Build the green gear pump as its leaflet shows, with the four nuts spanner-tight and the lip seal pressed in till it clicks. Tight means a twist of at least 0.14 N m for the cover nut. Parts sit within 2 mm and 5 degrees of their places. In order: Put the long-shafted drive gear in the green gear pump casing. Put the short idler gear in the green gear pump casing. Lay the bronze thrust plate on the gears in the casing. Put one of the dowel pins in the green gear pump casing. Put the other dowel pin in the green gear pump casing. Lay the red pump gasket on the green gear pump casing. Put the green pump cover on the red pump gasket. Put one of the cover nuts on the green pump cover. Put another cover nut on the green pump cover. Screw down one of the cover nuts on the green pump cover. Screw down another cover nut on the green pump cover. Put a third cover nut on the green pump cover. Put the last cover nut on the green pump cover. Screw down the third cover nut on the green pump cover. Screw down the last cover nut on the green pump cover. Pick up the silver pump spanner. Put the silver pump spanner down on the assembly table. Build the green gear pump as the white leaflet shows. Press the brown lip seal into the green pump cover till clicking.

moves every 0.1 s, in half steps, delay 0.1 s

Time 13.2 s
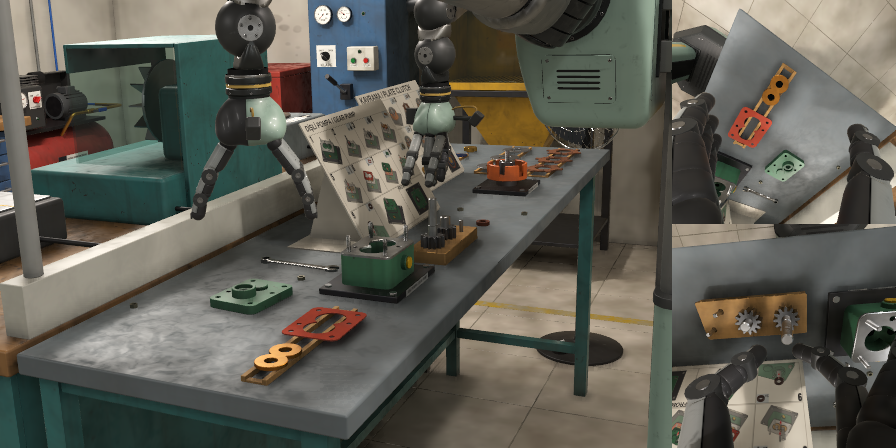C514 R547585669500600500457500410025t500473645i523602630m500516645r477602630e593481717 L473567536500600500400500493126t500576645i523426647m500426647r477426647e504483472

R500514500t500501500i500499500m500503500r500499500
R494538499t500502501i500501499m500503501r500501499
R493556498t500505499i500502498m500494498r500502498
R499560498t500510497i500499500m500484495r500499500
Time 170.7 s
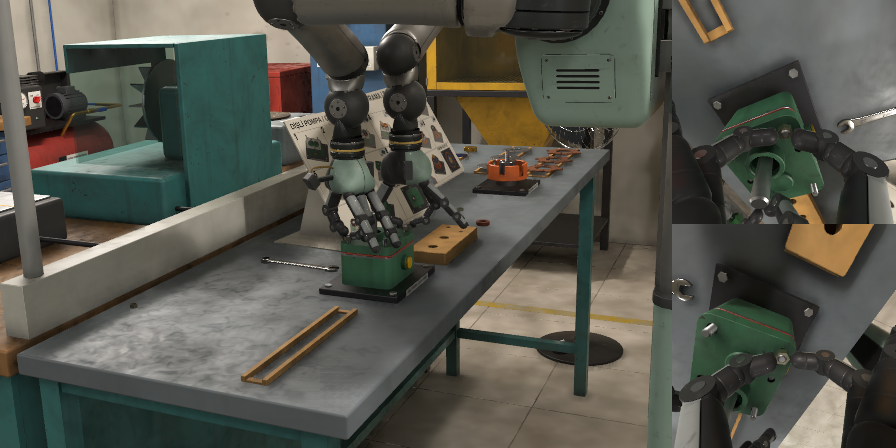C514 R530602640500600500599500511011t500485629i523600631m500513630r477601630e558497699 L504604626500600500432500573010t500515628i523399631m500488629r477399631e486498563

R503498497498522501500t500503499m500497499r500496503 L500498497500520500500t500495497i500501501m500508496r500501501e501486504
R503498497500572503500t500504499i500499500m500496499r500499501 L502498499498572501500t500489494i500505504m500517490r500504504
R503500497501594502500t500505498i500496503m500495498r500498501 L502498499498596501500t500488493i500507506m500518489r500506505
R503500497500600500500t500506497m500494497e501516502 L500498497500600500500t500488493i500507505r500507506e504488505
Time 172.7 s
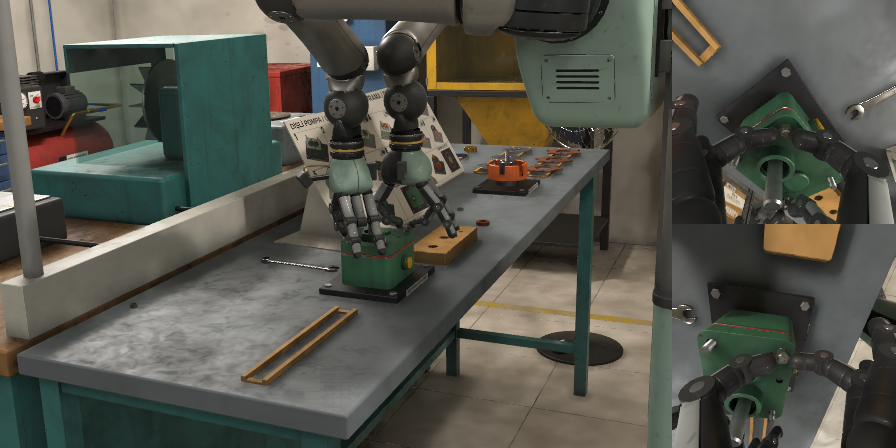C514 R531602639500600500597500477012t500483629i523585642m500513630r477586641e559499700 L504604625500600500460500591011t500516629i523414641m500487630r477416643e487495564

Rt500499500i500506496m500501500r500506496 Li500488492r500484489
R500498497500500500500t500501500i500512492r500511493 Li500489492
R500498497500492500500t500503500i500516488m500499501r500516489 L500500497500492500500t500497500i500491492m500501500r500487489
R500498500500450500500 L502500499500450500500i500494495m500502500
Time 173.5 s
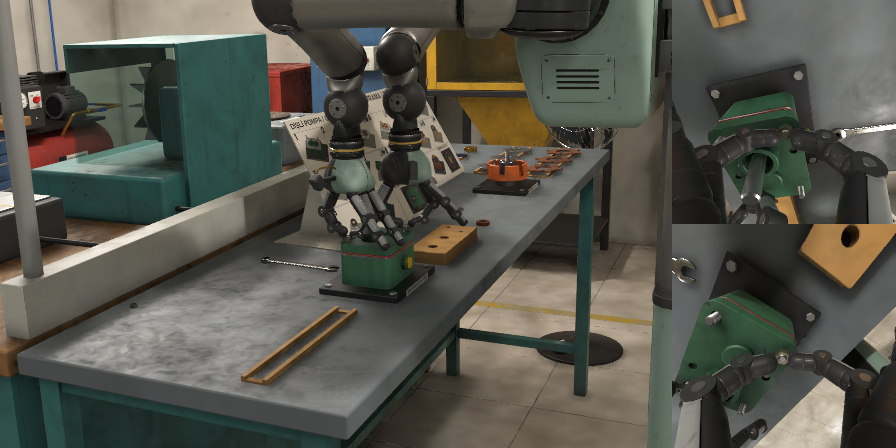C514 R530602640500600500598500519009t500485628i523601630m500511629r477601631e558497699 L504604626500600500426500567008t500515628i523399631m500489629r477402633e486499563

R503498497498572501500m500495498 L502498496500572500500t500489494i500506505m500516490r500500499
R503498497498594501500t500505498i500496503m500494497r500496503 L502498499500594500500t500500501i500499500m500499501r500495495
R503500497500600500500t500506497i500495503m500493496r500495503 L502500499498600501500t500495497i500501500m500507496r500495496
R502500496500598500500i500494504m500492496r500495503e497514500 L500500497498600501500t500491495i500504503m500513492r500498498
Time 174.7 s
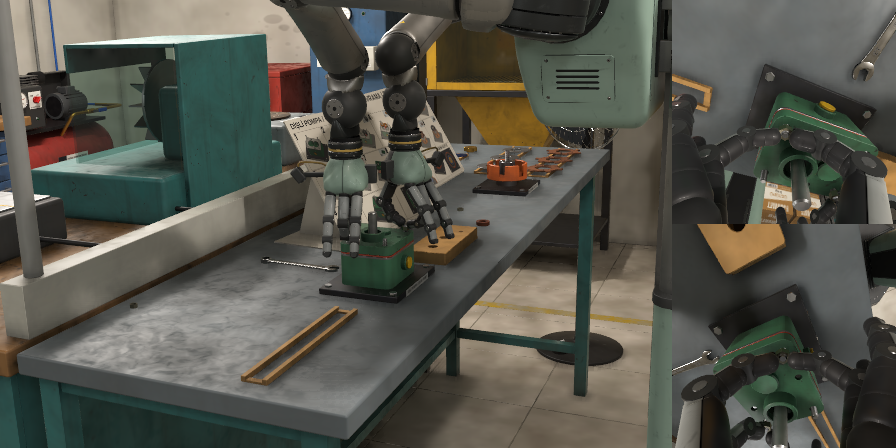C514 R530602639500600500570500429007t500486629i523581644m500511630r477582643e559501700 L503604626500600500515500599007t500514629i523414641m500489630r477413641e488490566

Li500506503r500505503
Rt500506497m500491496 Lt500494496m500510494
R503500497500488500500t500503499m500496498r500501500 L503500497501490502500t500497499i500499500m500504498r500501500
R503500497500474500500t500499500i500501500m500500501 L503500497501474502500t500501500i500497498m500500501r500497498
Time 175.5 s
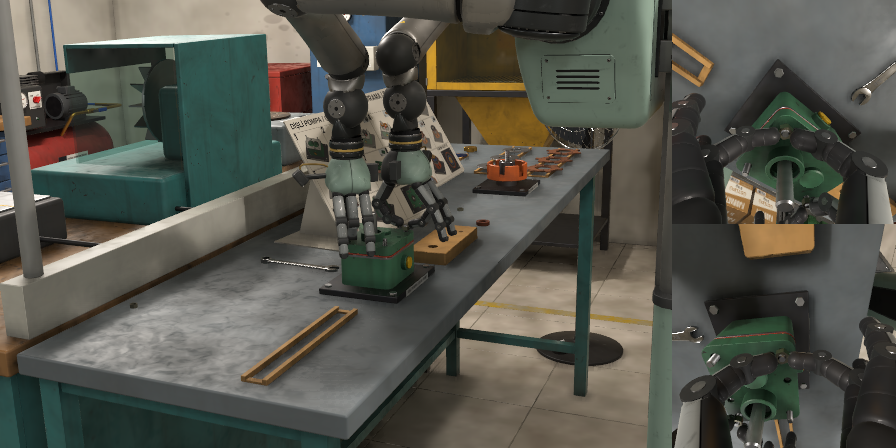C514 R530602640500600500593500464009t500485629i523579645m500511630r477580644e559500700 L504604626500600500473500596009t500515629i523418643m500488630r477416642e487494565

Rt500497500 Lt500503500m500497500
R502498499 Lt500502500i500497498r500496498
R502498499501496502500t500502500i500524484m500499500r500523486 L503498497500498500500t500498500i500480486m500501500r500481487
R502500499500460500500t500502500m500499500e496490495 L504498499501462502500t500497500
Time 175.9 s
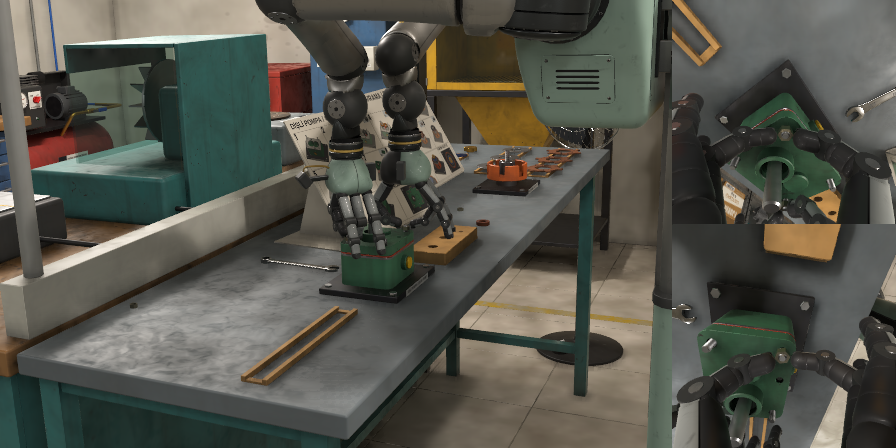C514 R530602639500600500597500477014t500482629i523579645m500514630r477580643e559500700 L504604625500600500459500591014t500518629i523417643m500486630r477415642e487495564

R502500499500416500500t500506497i500515490m500492496r500514491 L503498500503418500500t500495498i500488491m500505497r500490492e496520495
R503498500500420500500t500503500i500506495m500498500r500506495 L502498499502420499500t500499500i500495496m500501500r500496496
R502498499500452500500t500502499m500497499r500502498 L500500497500452500500r500498498
R504502499500510500500t500502499i500498501m500498499r500499501 L503502497500508500500t500495498i500502502m500508497r500501501
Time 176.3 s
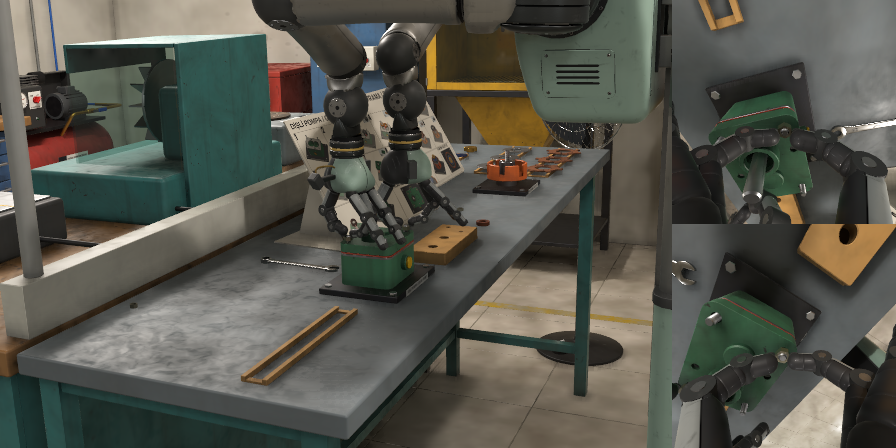C514 R530602640500600500598500522007t500486628i523601631m500510629r477601631e558496699 L504604626500600500424500565008t500515628i523399630m500489629r477399631e486498563

R503500497501564502500t500504498i500495504m500496499r500496503 L502498499500564500500t500493496i500505504m500512494r500505504
R503500497500592500500t500505498i500494505m500496499r500495504 L502498499500592500500t500495497i500506505m500508496r500506505
R503500497500598500500i500495504m500495498r500495504 L500498497498598501500t500493497i500505504m500510495r500506505
R503500497500598500500t500506497i500494505m500494498r500494505 L500498497498600501500t500492496i500506505m500511494r500506505
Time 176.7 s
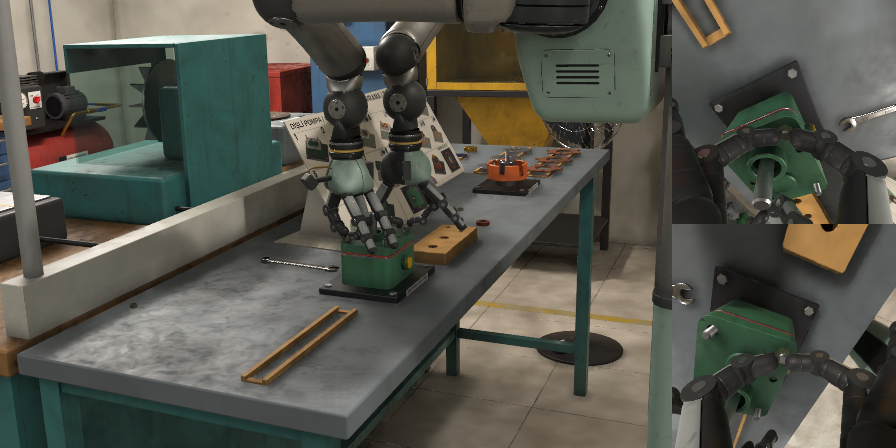C514 R530602640500600500599500488005t500486629i523597633m500509628r477598633e558498699 L504604625500600500450500587008t500515629i523402633m500489630r477402633e486496564

R503500497501596502500t500507497i500494504m500493497r500493505 L500498497500598500500i500507505m500512494r500507505e509468511
R502500496501566502500t500508496i500494504m500492496e498508501 L502498496500564500500t500491495m500513492r500507504
R502500496500528500500i500495503m500492497 L502498496500526500500t500492496m500512494r500506504
Rt500506497i500494504m500493498r500495503 Li500505503m500510494r500507504
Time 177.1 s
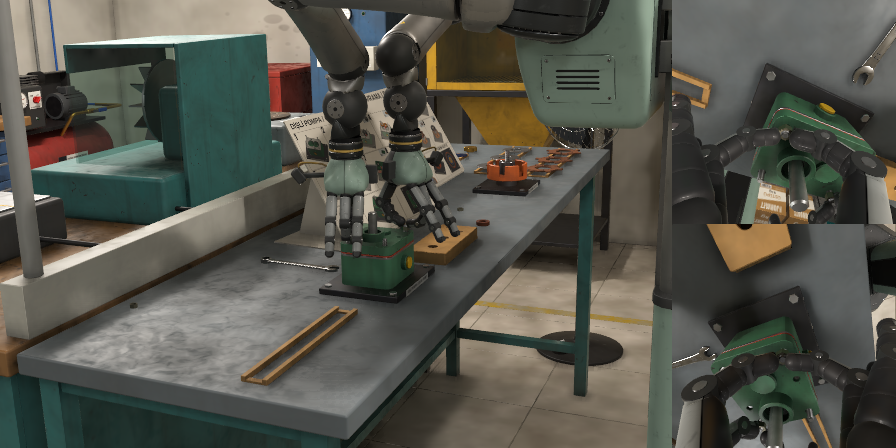C514 R530602640500600501572501431005t500486629i523590639m500508628r477591639e559502700 L504604626500600500513500599007t500514629i523410639m500489630r477410639e488490566

Ri500494504m500495498r500493504 Lt500493497i500505503m500509495r500507504
R502498499500500500500t500505498i500495503m500496499r500493504 Lt500494497i500505503m500508496
Ri500498501m500496498r500495503 Li500504502m500508495r500504502
Ri500499500r500496502 Li500503502r500503501
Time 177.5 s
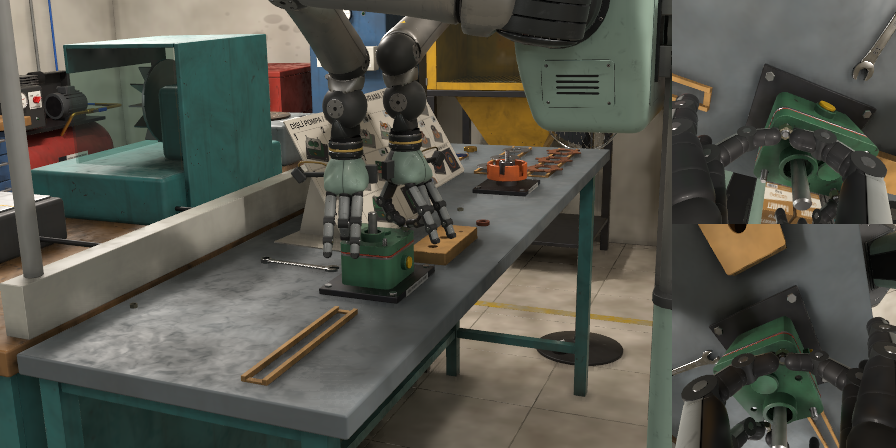C514 R530602640500600500570500429004t500486629i523584643m500508629r477584642e559501700 L504604626500600500515500599007t500514629i523414642m500490630r477418643e488490566

Ri500499500 Li500503501r500503501
Rt500504497i500498501 Lr500502501
R502500496500492500500t500502499i500499500m500498499r500501500 L503500497500492500500t500497499i500501500m500504498r500500501
R502502496500480500500t500499500i500501500m500499500 L503500497500480500500t500501500i500498499m500500501r500499500
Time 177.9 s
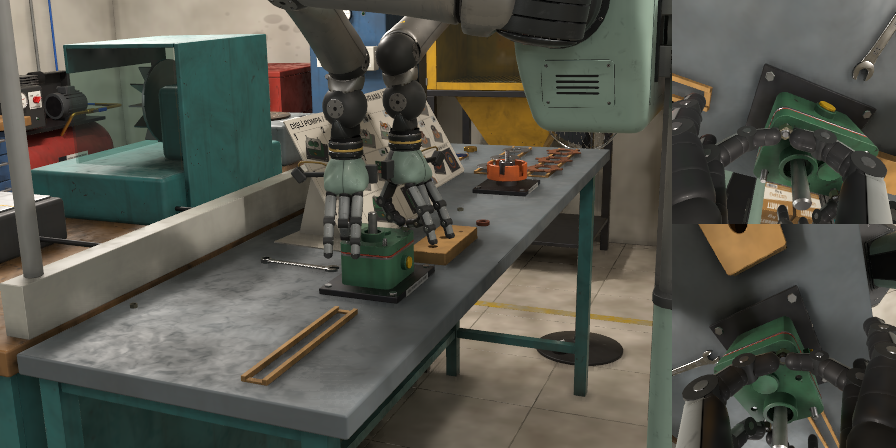C514 R530602640500600500571500430004t500487629i523582644m500509629r477580644e559501700 L504604625500600500514500599007t500514629i523419644m500490630r477421645e488490565

R503502497500448500500m500501500 L503500497500450500500m500499500r500499499
R503500497500412500500t500499500 L503500497501412502500t500501500
R502500499500418500500t500499500m500502501 L502500499501418502500t500501500m500498500
R503500497500458500500t500498500m500503501 L500500497500460500500t500502500m500498500
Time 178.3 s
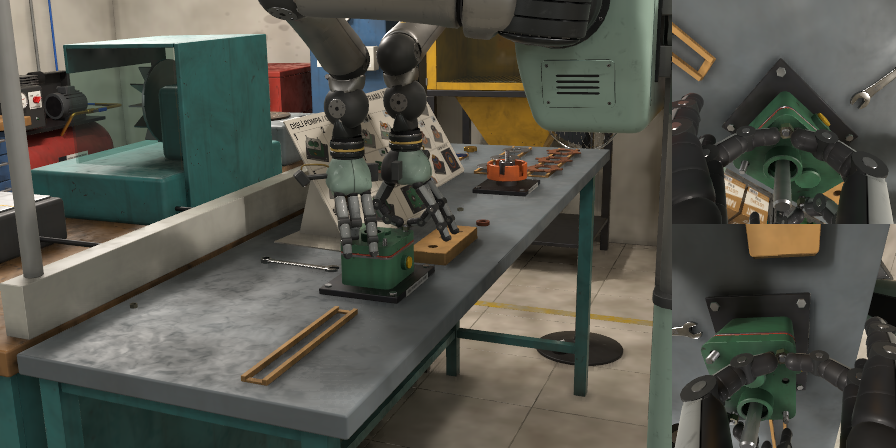C514 R530602640500600500595500468006t500485629i523583643m500509629r477582644e559500700 L504604625500600500469500595009t500516629i523417643m500489630r477420644e487494564

Rt500496500m500506501 Lt500503500m500497500
Rt500496500m500506501 Lt500504500
R500500497m500506501 Lt500502500
Rt500500499i500509494m500502501r500509494 Lt500499500i500492495m500498500r500491495
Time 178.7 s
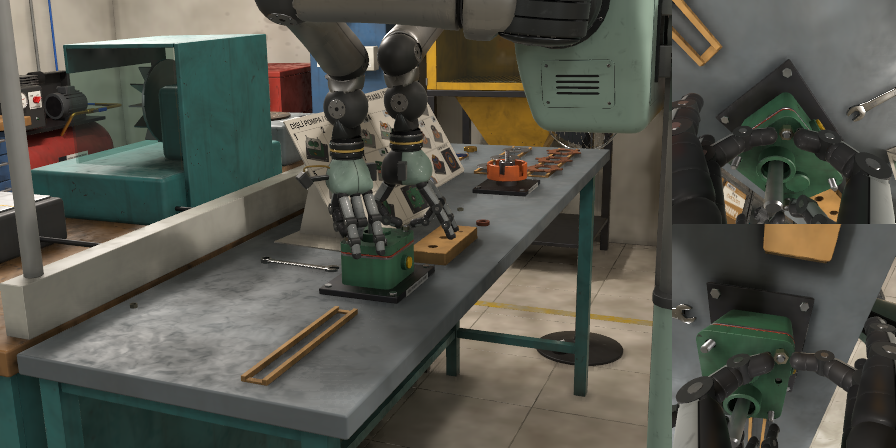C514 R531603640500600500598500478015t500481629i523583643m500514629r477582644e559500700 L504604625500600500460500592015t500519629i523417643m500486631r477420644e487495564

R502498499500490500500t500505499i500519486m500499501r500521485 L500498500501488502500t500496500i500480486m500502500r500478485
R502498499500446500500t500507500i500518487m500496501e497486497 L501498502503446500500t500498500i500482487m500501500
R500498500500412500500 L503498500502412499500t500495497i500491493m500507496r500489492
R502500499500426500500t500502499i500503497m500497498r500503497 L502498499502426499500t500498500i500496497m500501500r500495496
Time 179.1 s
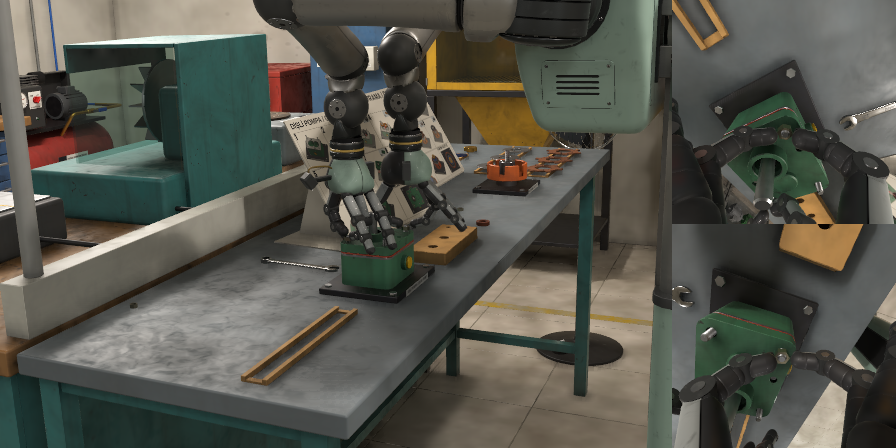C514 R530603640500600500600500495012t500484629i523598633m500514630r477599633e559499699 L504604626500600500445500583012t500517629i523401632m500486631r477403633e486497563

R503500497500468500500t500501498i500499501m500497497r500499501 L502498499501468502500t500498500
R503500497500526500500t500503498i500497503m500496498r500497502 L502498499500526500500t500496498i500502502m500508496r500502502e502488506
R502498499500576500500i500495504r500496504 L502498499498576501500t500489493i500506505m500518489r500505504
R502500499500594500500t500504498i500497503m500496498r500496503 L500500497498594501500t500488492i500506505m500519487r500506505
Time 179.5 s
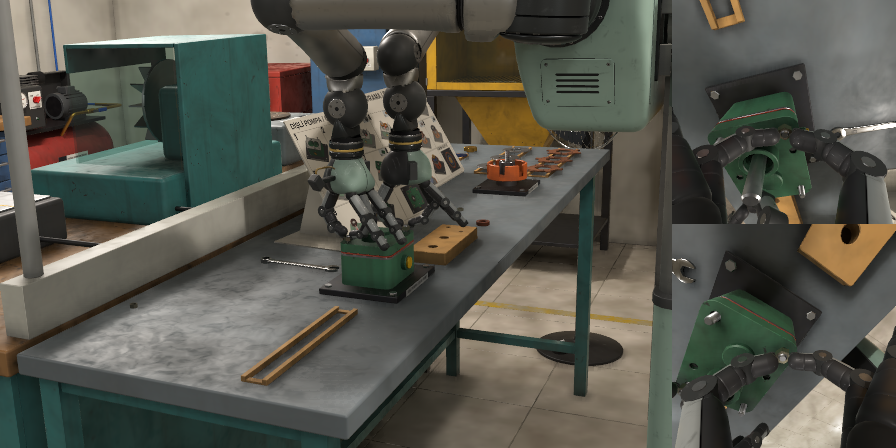C514 R530603640500600500598500518008t500486628i523601631m500511629r477601631e558497699 L504604626500600500427500568008t500514629i523398630m500489630r477398630e486498563

R502500499500598500500t500505498i500497502m500495498r500495504 L500500497500598500500t500491495i500506505m500515492r500506505
R503500497500600500500i500496503m500494497r500495503 L500500497499600498500t500492495i500506505m500514492r500506505
R503500497501588502500t500506497i500496503m500493497r500495504e500510500 L500500497498588501500t500492496i500507505m500513493r500507505e509472511
R503500497500552500500i500494504m500492496r500494504 L500500497498552501500t500493496r500507504
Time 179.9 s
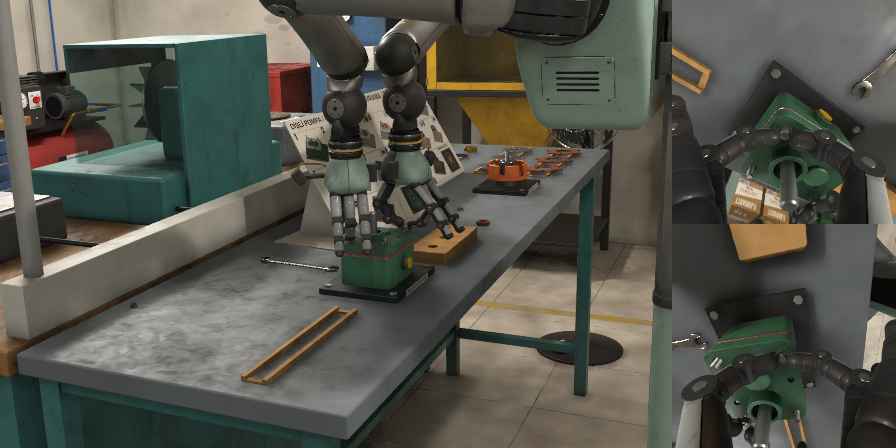C514 R530603639500600500581500441007t500486629i523595635m500511630r477594636e559501700 L503604626500600500499500600007t500514628i523406637m500489630r477406637e487493564

R503500497500518500500t500507497i500495504m500491496r500494504 L502500496500518500500m500512494r500507504
Rt500507496i500494504m500491495 Lt500494497i500504502m500511494r500507504
Rt500508496m500490495r500495503 Li500504503m500510495r500507504
R503500497500496500500t500505497i500499501m500492496 L503500497500496500500t500496498i500502501m500507497r500504502
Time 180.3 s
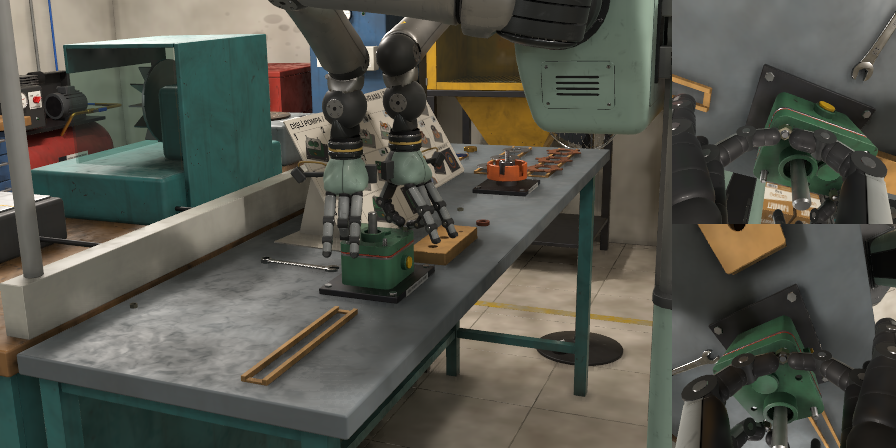C514 R530603639500600500570500429007t500486629i523589640m500511630r477588640e559502700 L503604626500600501515499599007t500514629i523412641m500489630r477415642e488490565

R503500497500486500500t500502499i500503498m500498499r500501500 L503500497500486500500t500499499i500499499m500502499r500498499
R503500497500466500500t500499500i500503498m500501500r500503498 L503500497500466500500t500501500i500497498m500499500r500495497
R504500499500428500500 L503500497500428500500i500496497
R503500500500406500500t500498500m500502500 L502500499501408502500t500501500m500498500
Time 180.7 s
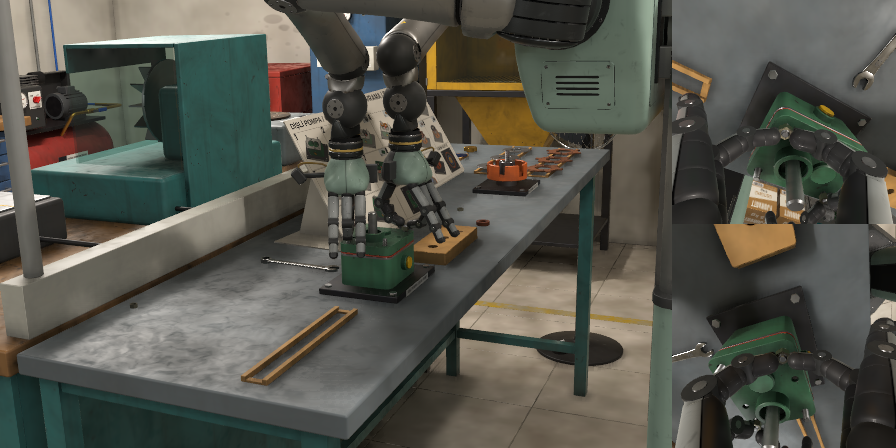C514 R530603639500600500582500443008t500486629i523588640m500511630r477588640e559501700 L504604626500600500496500600008t500515629i523414642m500489630r477414641e488491565

R502500499500436500500i500504497m500502500 L502500499501438502500t500502500
Rt500498500m500503500 L502498499500478500500t500503500i500499499m500497500
Rt500498500m500502500 L502498499i500499499
Rt500498500 Lt500501500i500488492r500494497
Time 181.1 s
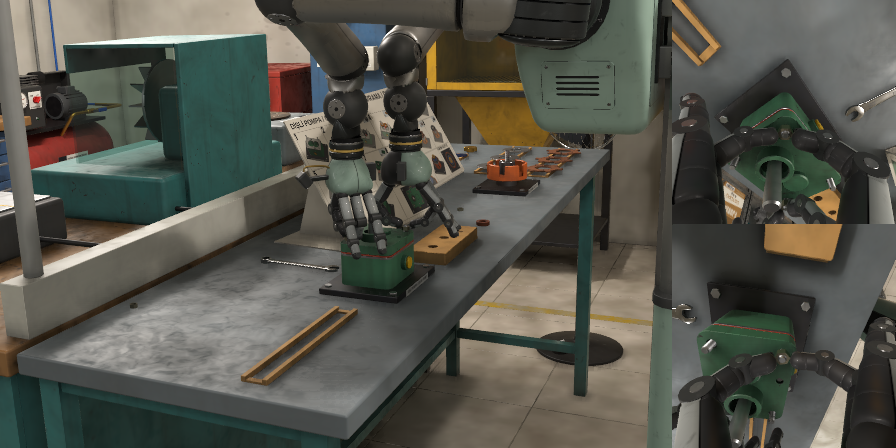C514 R530603640500600500597500478013t500484629i523588641m500514630r477589639e559500700 L504604625500600500459500591012t500517629i523417644m500486630r477413640e487495564

R502498499500490500500t500503500i500515488m500499501r500514490 L502498499500490500500t500497500i500480485m500502500r500484489
R502498499502446499500t500501500m500500501e495486497 L502498499503446500500t500498500m500501500
R502498499502412499500t500505498i500511492m500493497r500508494 L502500499503412500500t500495498i500490492m500507497r500495495
R502498499500424500500i500503497m500495497r500499501 L503500497500426500500t500499500i500493494m500501500r500497497
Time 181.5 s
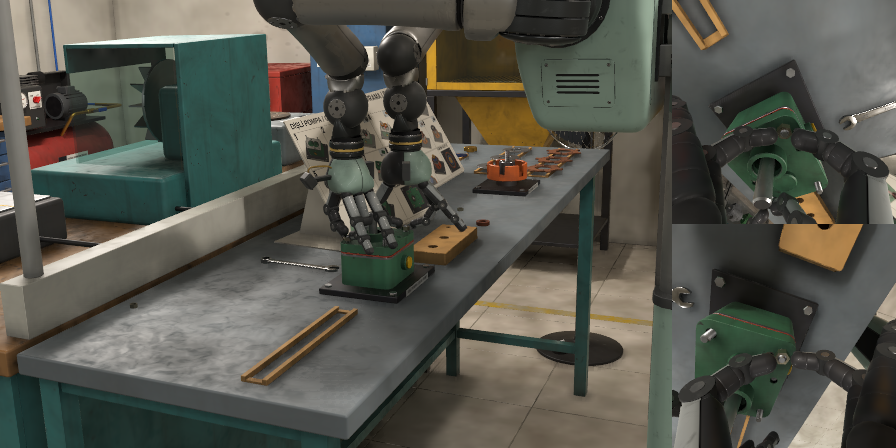C514 R530603640500600500600500504012t500484629i523598633m500514631r477600631e559499699 L504604626500600501436499577011t500515629i523403634m500487630r477399631e486496563

R502498496500468500500i500499500m500495498 L503500497500468500500t500499500m500502500
R503498497501528502500t500504498i500496503m500496498 L502498499500528500500t500495497i500500499m500509495r500502502
R503498497501576502500t500505498i500495504m500495497r500498501e500510500 L500498497500576500500t500491495i500504503m500514492r500506505
R503498497500596500500m500494497r500498501 L500498497498596501500i500506505e506472511
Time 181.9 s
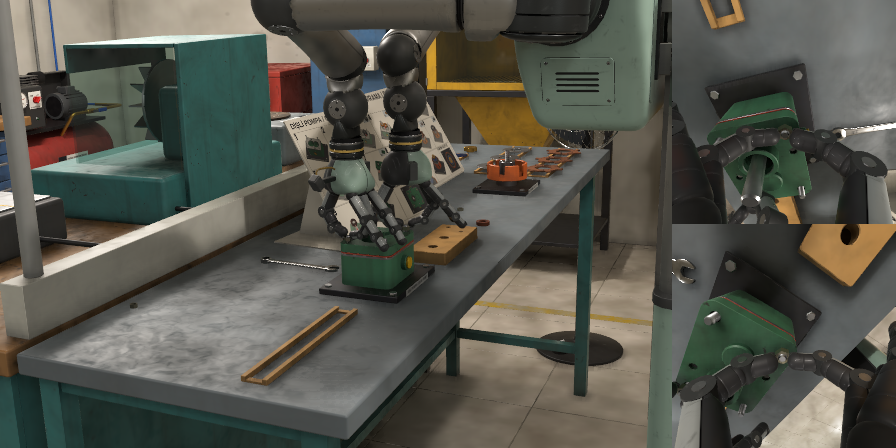C514 R530603640500600500599500510008t500485628i523597633m500511629r477598633e558498699 L504604625500600500432500574007t500514628i523401632m500489630r477400631e486499563

R503498497500598500500t500506497i500495504m500493496r500498501 L500498497498600501500t500491495i500504503m500514492r500506505
R503498497500598500500t500507497i500495503m500492496r500494504 L500498497500600500500t500490495i500503502m500515491r500507505
R503500497500588500500i500495503m500491496r500494504 L500498497500586500500i500503502m500514492r500507505
R502500499500554500500t500508496i500496503m500491495r500494504e501504502 L500500497500552500500t500492495m500513492r500507504
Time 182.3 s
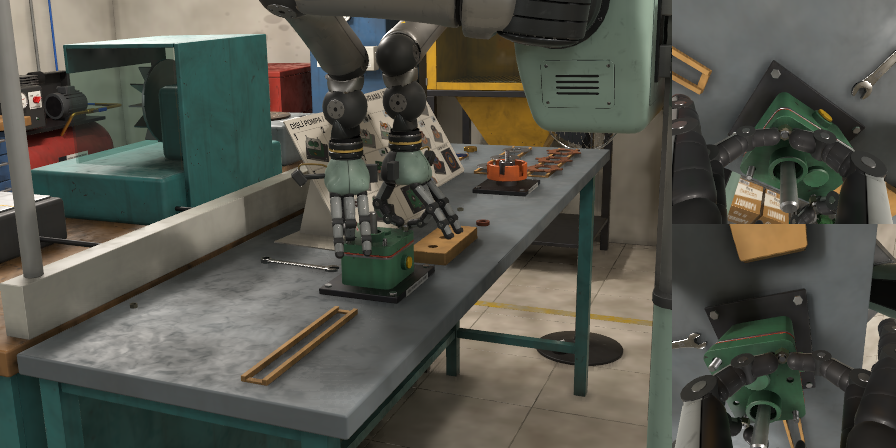C514 R530602639500600500581500441007t500486629i523591638m500511629r477593636e559501700 L503604626500600501499499600007t500514629i523410639m500489630r477408637e487493564

Rt500509495i500495503m500490494r500494504 L500500497498518501500t500493496m500512493r500507504
R503500497500502500500i500494503m500488494r500494504 Li500499499m500510494r500507504
Rm500489494r500493504 Lt500494497m500509495r500507504
Ri500494503m500490495r500493504 Lt500495497m500508495r500506503
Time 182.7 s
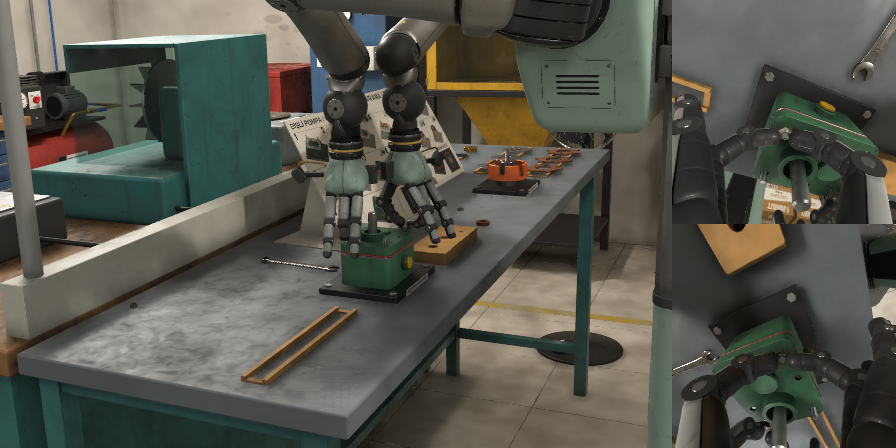C514 R530602639500600500570500429007t500486629i523584642m500511630r477586641e559501700 L503604626500600500515500599007t500514629i523414642m500489630r477416642e488491566

R503500497500496500500t500506497i500497502m500493497r500497502 L502500496502496499500t500496498i500497498m500506497r500502501
R503500497500486500500t500502499i500501500m500498499r500502499 L502500496502486499500t500499499i500498499m500502499r500498499
R503500497500466500500t500499500i500503498m500501500r500504498 L502500496500466500500t500501500m500499500r500496498
R503500500500430500500 L503500497500430500500e498516501
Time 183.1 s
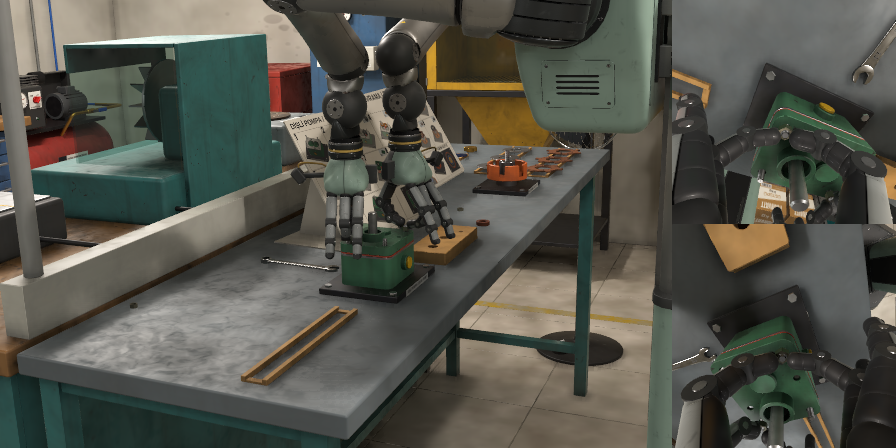C514 R530602639500600500576500435007t500486629i523582643m500510630r477583643e559501700 L503604626500600501507499600007t500514629i523415643m500489630r477418644e488492565

R503500500500410500500t500499500m500502500 L503500497500410500500t500501500m500498500
R502500499500436500500t500498500m500502500r500501499 L502500499501438502500t500501500m500498500
Rt500497500m500503500 L502500499501480502500t500503500i500499499m500496500r500498499
Rt500497500 Lt500503500m500497500
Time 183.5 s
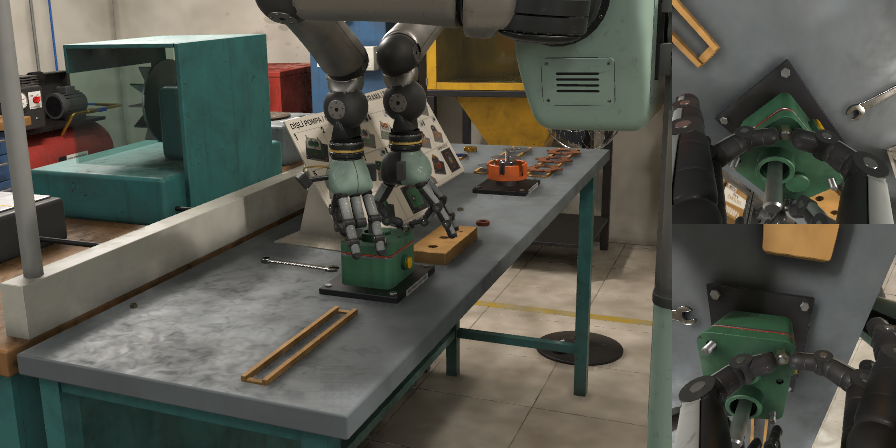C514 R530603640500600500597500476010t500484629i523584642m500512630r477586641e559499700 L504604625500600500461500592010t500516629i523414642m500488630r477416642e487495564

Rt500498500i500501500r500502499
R502498499501490502500t500504500i500519487m500499501r500517488 L502498499500490500500t500497500i500482486m500502500r500482487
R502498499501446502500t500502499i500518488m500500501 L502496499502446499500t500498500m500501500
R502498499500412500500t500506497i500510493m500493497r500509493 L502496499502412499500t500494498i500485489m500507497r500490492
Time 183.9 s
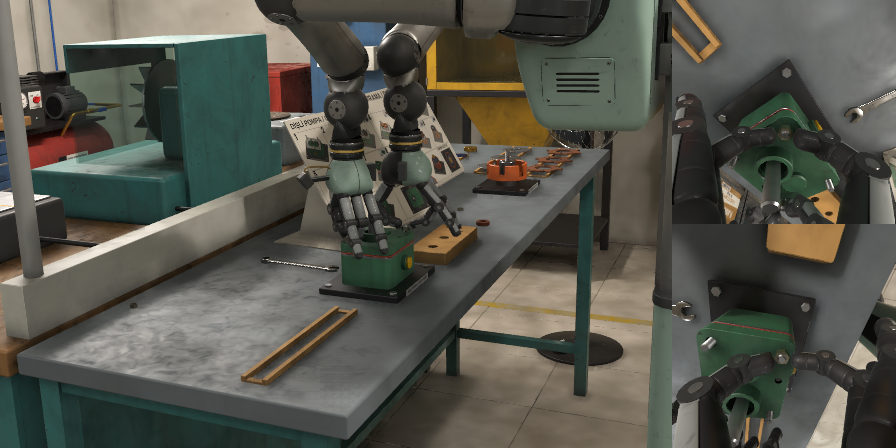C514 R530603640500600500599501486013t500483629i523594636m500514630r477596635e559499699 L504604626500600500452500588013t500517629i523410639m500486630r477406636e487495564

R502498499502426499500t500502500i500504496m500499500r500504496 L502498499500426500500t500499500i500491492m500501500r500495496
R502498499500466500500t500502499m500497499r500501499 L503500497500466500500m500501500r500498498
R503498497500526500500t500506497i500498502m500491495r500497502e500500500 L503498497500526500500t500495497i500499499m500509496r500502501
R503498497500576500500t500511493i500495504m500484489r500494505 L502498499500576500500t500489494i500506505m500517490r500506505e506476511
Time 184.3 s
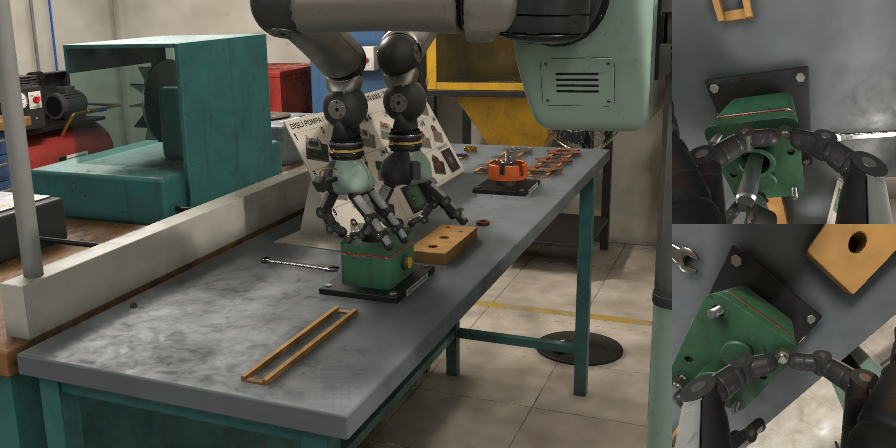C514 R530603640500600500597500525008t500485628i523601630m500511629r477602630e558497699 L504604625500600500422500562009t500515628i523399630m500488629r477398630e486500562

R502498496500596500500i500494505m500483489r500494505 L502498499498596501500t500487492i500506505m500519487r500506505
R502500496500600500500t500512493i500494505m500483490r500494505 L500498497498600501500t500488493i500506505m500517489r500506505
R502498496501600502500t500511494i500493505m500485491r500493505 L500498497500600500500i500506505m500517490r500506505
R500500497501590502500t500510494m500486492r500493505 L500498497500590500500t500490494i500507505m500515491r500507504
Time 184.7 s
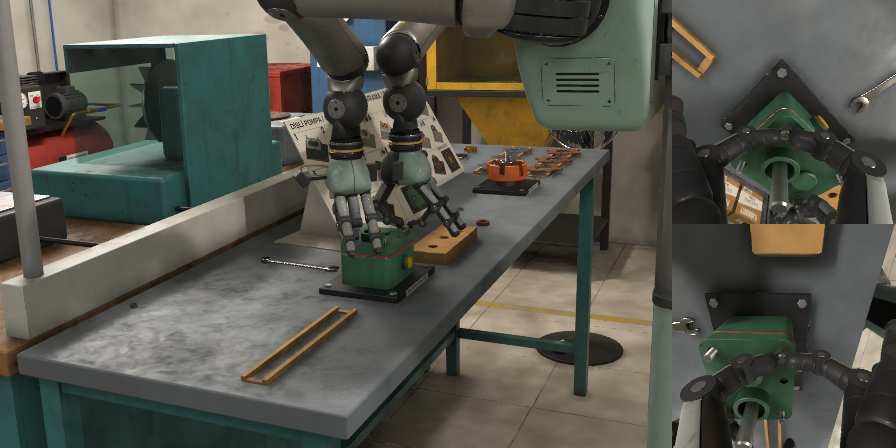C514 R530603639500600500590500456007t500485629i523595635m500510629r477594636e558500699 L504604626500600500481500598007t500514629i523405635m500489630r477405636e487494564

R502500499500554500500t500509495i500493504m500488493r500493504 L502498496500554500500t500491495i500507505m500513492r500507504
Rt500508496i500493504m500490495r500493504 Lt500492495m500512493r500507504
Rt500507496i500493504m500491495r500493504 Lt500493496i500504502m500510494r500507504
Rt500506497i500493504m500492496r500493504 Lt500494496i500502501m500509495r500507504
